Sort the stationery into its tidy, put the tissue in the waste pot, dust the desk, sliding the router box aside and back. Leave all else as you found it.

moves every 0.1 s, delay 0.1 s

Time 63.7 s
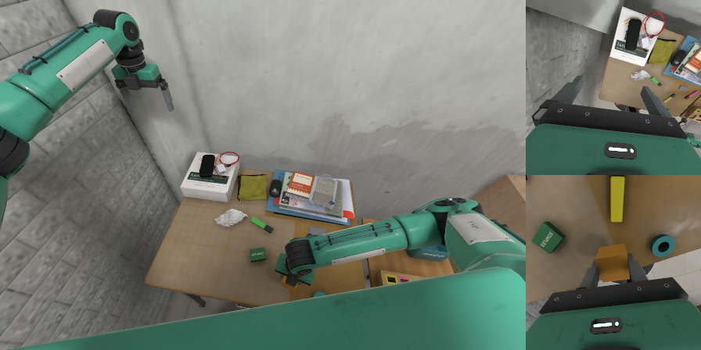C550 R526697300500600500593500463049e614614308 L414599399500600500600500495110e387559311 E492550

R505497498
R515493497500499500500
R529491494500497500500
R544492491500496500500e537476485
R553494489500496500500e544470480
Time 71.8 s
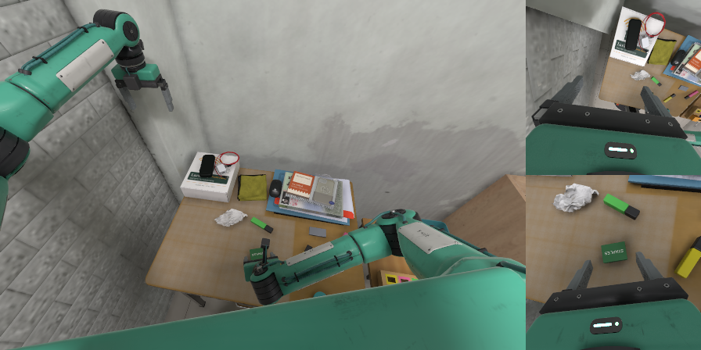C550 R499698318490579560599500517082e589628309 L414599399500600500600500495110e387559311 E492550

R500500499
hold
R501500499501500500500
hold
hold
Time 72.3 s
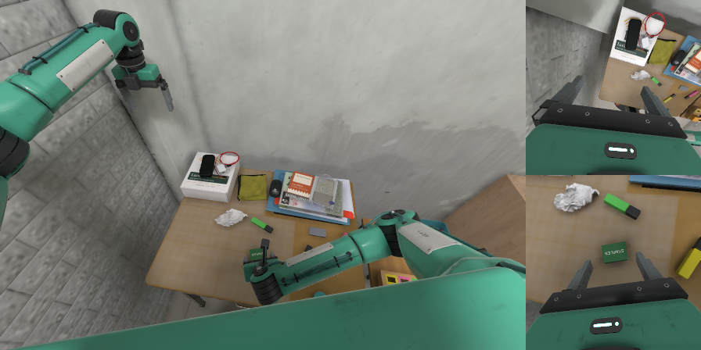C550 R499699318490579561599500517082e589628308 L414599399500600500600500495110e387559311 E492550

hold
hold
hold
R502499500
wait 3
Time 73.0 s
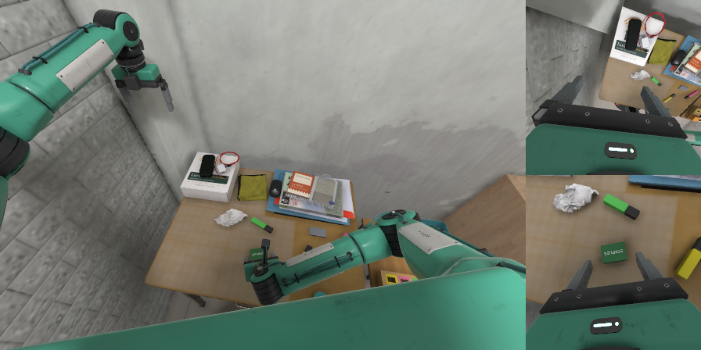C550 R499699318490579561599500517082e590628308 L414599399500600500600500495110e387559311 E492550

R500506501
R499512504500499500500
R499515506
R499516506e496501501
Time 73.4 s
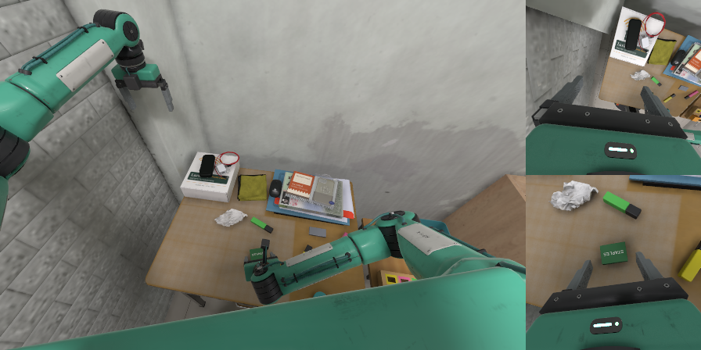C550 R499703320489579561598499518082e589629308 L414599399500600500600500495110e387559312 E492550

R500516505e495501501
R500515505
R500513504
R500512503
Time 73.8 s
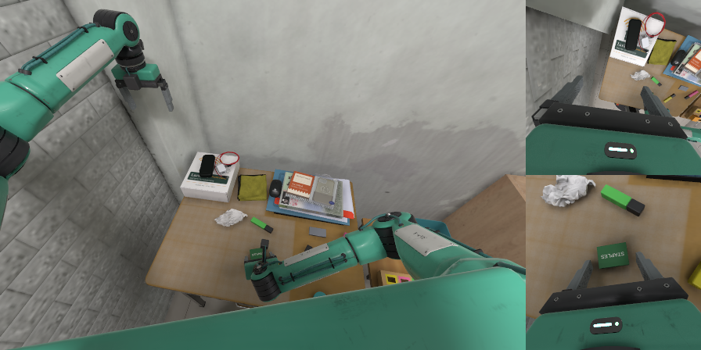C550 R498710323489579561598499518082e587630307 L414599399500600500600500495110e387559311 E492550

R500507502
hold
hold
R500498499500500500468
